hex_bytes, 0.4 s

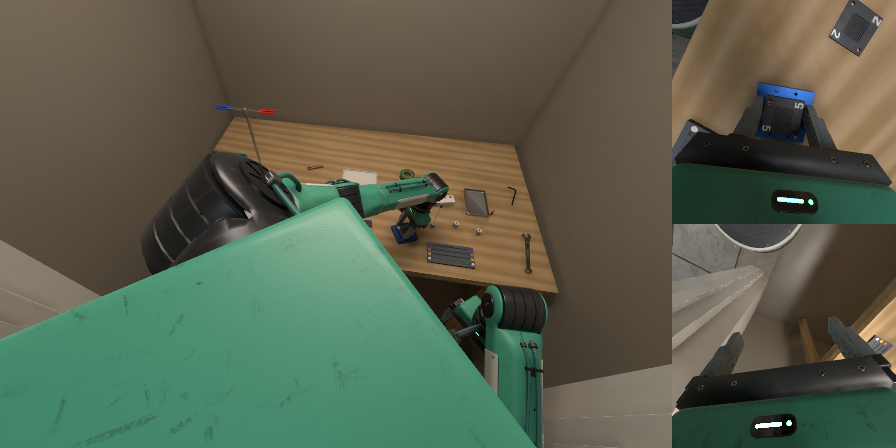R 287 665 159, 0 100 0, -48 0 88, 110. L 241 846 584, -26 96 -8, -26 1 97, 53. Camera 1682, 0 81 58, 100 0 0

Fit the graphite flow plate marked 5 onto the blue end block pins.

8007FF8008008008000008067FC7DA8028027FF6B4
